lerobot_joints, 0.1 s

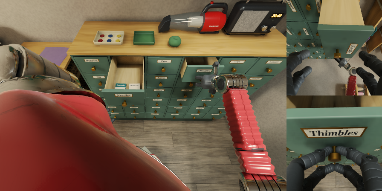R joints 41 -5 -45 73 24 -60 91, 619 149 38, 50 49 -72, 71 -71 1, 5, tips 18 -10 145, 18 11 145, -18 5 143, -18 -6 143. L joints -65 -15 32 116 -31 55 -135, 128 350 32, 100 -2 0, 0 0 100, 92, tips 18 54 147, 18 -54 147, -18 -53 147, -18 53 147. Torso joints 504. Camera 72 52 552, 39 40 -83, 72 -70 0
{"right_j1.pos": 41.4, "right_j2.pos": -4.6, "right_j3.pos": -45.2, "right_j4.pos": 73.2, "right_j5.pos": 23.8, "right_j6.pos": -60.3, "right_j7.pos": 91.3, "right_grip.pos": 4, "right_thumb_x.pos": 18.4, "right_thumb_y.pos": -10.2, "right_thumb_z.pos": 144.8, "right_index_x.pos": 18.4, "right_index_y.pos": 10.6, "right_index_z.pos": 144.7, "right_middle_x.pos": -18.4, "right_middle_y.pos": 5.3, "right_middle_z.pos": 142.6, "right_ring_x.pos": -18.4, "right_ring_y.pos": -5.6, "right_ring_z.pos": 142.5, "left_j1.pos": -64.6, "left_j2.pos": -14.6, "left_j3.pos": 31.5, "left_j4.pos": 115.9, "left_j5.pos": -31.0, "left_j6.pos": 54.9, "left_j7.pos": -135.4, "left_grip.pos": 73, "left_thumb_x.pos": 18.3, "left_thumb_y.pos": 53.9, "left_thumb_z.pos": 146.9, "left_index_x.pos": 18.4, "left_index_y.pos": -53.8, "left_index_z.pos": 146.9, "left_middle_x.pos": -18.4, "left_middle_y.pos": -53.5, "left_middle_z.pos": 147.0, "left_ring_x.pos": -18.4, "left_ring_y.pos": 53.5, "left_ring_z.pos": 147.0, "t1.pos": 503.5}

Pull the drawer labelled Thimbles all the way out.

{"right_j1.pos": 33.9, "right_j2.pos": 2.1, "right_j3.pos": -43.7, "right_j4.pos": 88.6, "right_j5.pos": 22.7, "right_j6.pos": -65.8, "right_j7.pos": 92.3, "right_grip.pos": 0, "right_thumb_x.pos": 18.4, "right_thumb_y.pos": -0.7, "right_thumb_z.pos": 140.2, "right_index_x.pos": 18.4, "right_index_y.pos": -4.9, "right_index_z.pos": 137.7, "right_middle_x.pos": -18.4, "right_middle_y.pos": -4.1, "right_middle_z.pos": 138.6, "right_ring_x.pos": -18.4, "right_ring_y.pos": 3.9, "right_ring_z.pos": 138.5, "left_j1.pos": -64.6, "left_j2.pos": -14.7, "left_j3.pos": 31.5, "left_j4.pos": 115.9, "left_j5.pos": -31.0, "left_j6.pos": 54.9, "left_j7.pos": -135.5, "left_grip.pos": 73, "left_thumb_x.pos": 18.3, "left_thumb_y.pos": 54.1, "left_thumb_z.pos": 146.9, "left_index_x.pos": 18.4, "left_index_y.pos": -54.2, "left_index_z.pos": 146.9, "left_middle_x.pos": -18.4, "left_middle_y.pos": -53.8, "left_middle_z.pos": 146.9, "left_ring_x.pos": -18.4, "left_ring_y.pos": 53.8, "left_ring_z.pos": 146.9, "t1.pos": 503.7}
